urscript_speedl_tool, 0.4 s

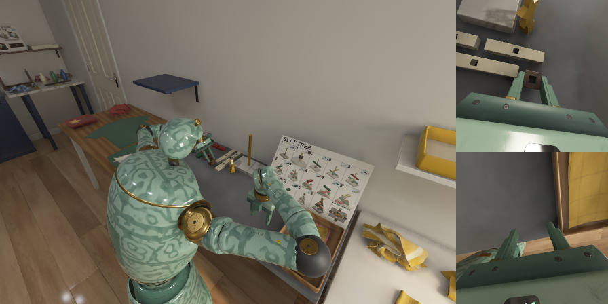R 124 687 564, 0 100 0, 75 0 -66, 59. L -117 745 1057, 46 79 -41, -65 -1 -76, 32. Base. Camera 789, -1 55 84, 100 1 0

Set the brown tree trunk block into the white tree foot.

speedl(in_tool([0.000, 0.000, 0.000, 0.00, 0.00, 0.00]), a=5) # right
rq_move(118) # right
speedl(in_tool([0.138, -0.034, -0.124, 0.01, 0.00, -0.01]), a=5) # left
rq_move(191) # left
set_base([0.000, 0.000, 0.000])
